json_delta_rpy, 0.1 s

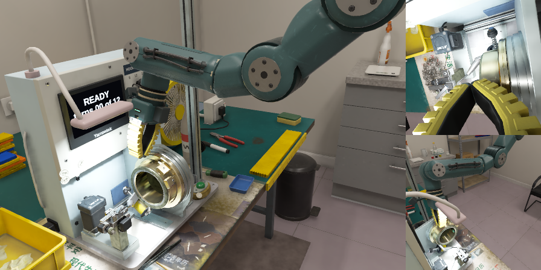R 488 -9 988, 15 31 -94, 6 -95 -30, 0. Camera -13 483 1336, 49 -77 -40, -85 -53 -4

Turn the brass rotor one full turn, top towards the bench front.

{"arm": {"position": {"x": 6.3, "y": 1.6, "z": -6.5}, "rotation": {"roll": 0.2, "pitch": 3.2, "yaw": -0.1}}}
